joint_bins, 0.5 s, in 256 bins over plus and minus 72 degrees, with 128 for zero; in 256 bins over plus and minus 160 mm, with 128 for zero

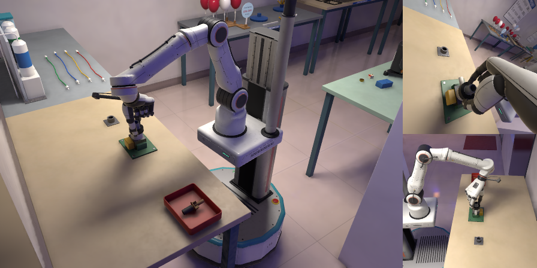R joints 0 16 94 -66 122 98, 514 -103 98, 0 0 -100, -73 -69 0, 32, tips 15 30 176, 23 102 178, 9 64 89, -15 61 79, -31 60 72. Torso joints 404. Base. Camera 1058 938 866, -54 -62 -57, -76 65 1

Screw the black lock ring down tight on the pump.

127 124 126 123 134 124 73 123 110 131 128 145 131 128 128 129 128 128 128 128 128 128 128 128 128 128
